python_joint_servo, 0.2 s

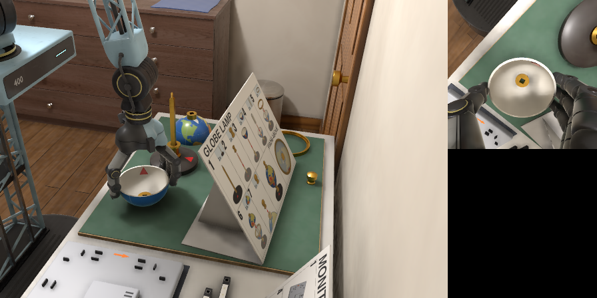R joints 20 37 6 131 -19 13 -43, 514 -119 79, 0 0 -100, 69 72 0, 124, tips 0 -76 176, 30 65 178, 0 71 178, -30 65 178. Torso joints 563. Base. Camera 874 -938 745, -16 82 -54, 98 21 3
arm.servo_j([0.353, 0.644, 0.112, 2.293, -0.324, 0.222, -0.751])
arm.gripper.move(0.124)
arm.move_thumb(0.000, -0.076, 0.176)
arm.move_index(0.030, 0.065, 0.178)
arm.move_middle(0.000, 0.071, 0.178)
arm.move_ring(-0.030, 0.065, 0.178)
torso.move(0.563)
base.move(0.000, 0.000, 0.000)

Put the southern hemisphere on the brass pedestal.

arm.servo_j([0.359, 0.634, 0.117, 2.295, -0.322, 0.230, -0.753])
arm.gripper.move(0.108)
arm.move_thumb(0.000, -0.060, 0.178)
arm.move_index(0.030, 0.057, 0.179)
arm.move_middle(0.000, 0.060, 0.179)
arm.move_ring(-0.030, 0.056, 0.179)
